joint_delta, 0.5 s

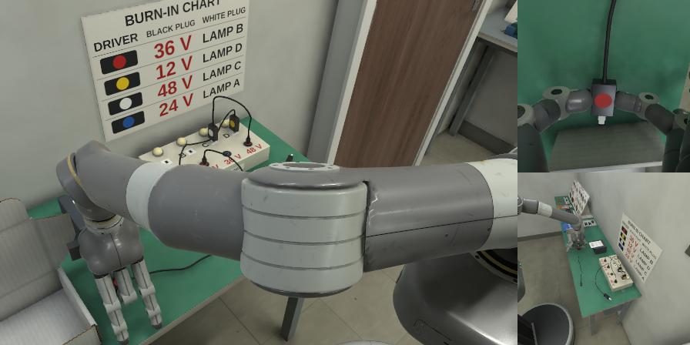R joints -67 74 -58 85 49 74 170, 583 327 27, -3 2 -100, -94 33 3, 22, tips 0 -24 158, 30 104 172, 0 21 160, -30 103 173. Torso joints 790. Base. Camera 137 560 754, 42 -61 -67, -78 -62 8

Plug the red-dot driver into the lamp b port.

R587387520558459505278486t500502498i500497501m500495498r500498501 B500500500
